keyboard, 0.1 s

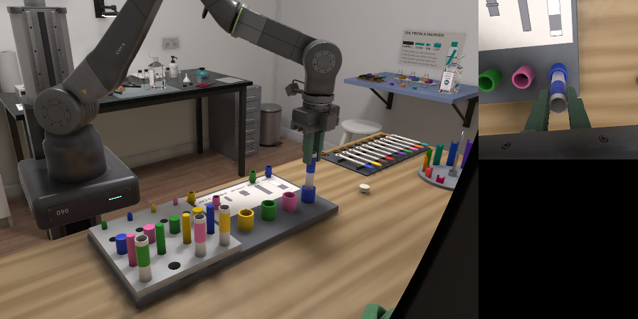R 174 331 810, -1 100 0, 78 0 62, 20. Camera 464, 0 39 92, 100 -1 0

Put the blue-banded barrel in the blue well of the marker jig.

> f10 x2
